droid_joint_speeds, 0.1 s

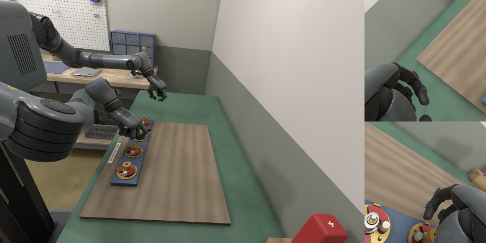R joints 66 21 -94 113 31 -103 129, 424 75 74, 3 -1 -100, 94 -34 3, 23, tips 16 19 108, 26 73 109, 6 43 71, -13 40 63. L joints -11 58 2 119 56 -60 4, 499 386 109, 0 0 -100, -96 29 0, 5, tips 17 -31 107, 25 -62 109, 6 -43 74, -13 -40 67. Torso joints 745. Base. Camera 558 -513 512, 8 86 -51, 99 -4 10

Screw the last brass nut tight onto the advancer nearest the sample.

[0.36, -0.23, -0.27, -0.08, -0.27, 0.99, -0.96, 0.76, 0.000, 0.000, 0.000, 0.000, 0.000, 0.000, 0.000, 0.006, 0.019, 0.000, 0.000, 0.000, 0.00, 0.00, 0.01, 0.02, -0.01, -0.01, 0.02, 0.95, 0.000, 0.000, 0.000, 0.000, 0.000, 0.000, 0.000, 0.000, 0.000, 0.000, 0.000, 0.000, -0.003, 0.000, 0.000, 0.00]
